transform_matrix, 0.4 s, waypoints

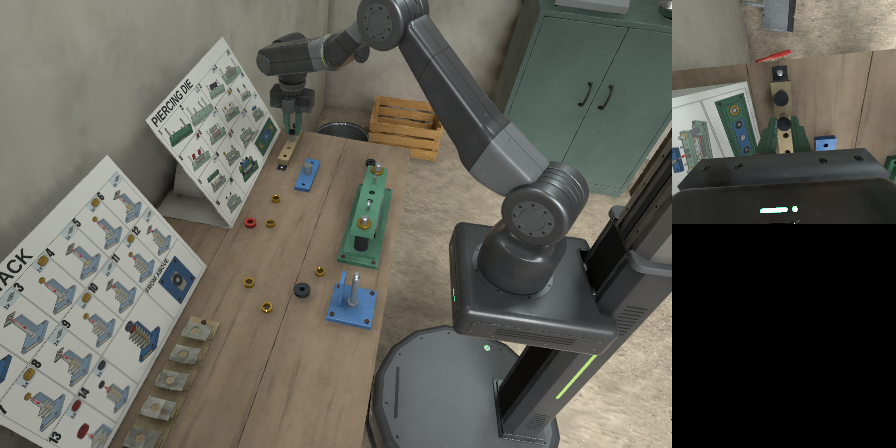R 610 -413 57, 0 0 -100, -100 8 0, 19. Base. Camera 381 665 775, 6 -71 -70, -99 -14 6
matrix: -0.077 -0.997 -0.003 0.610 -0.997 0.077 -0.001 -0.413 0.002 0.003 -1.000 0.057; gripper: 0.019
base: 0.000 0.000 0.000

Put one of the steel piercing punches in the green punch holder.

matrix: -0.077 -0.997 -0.002 0.604 -0.997 0.077 -0.003 -0.406 0.003 0.002 -1.000 0.093; gripper: 0.009
base: 0.000 0.000 -0.001
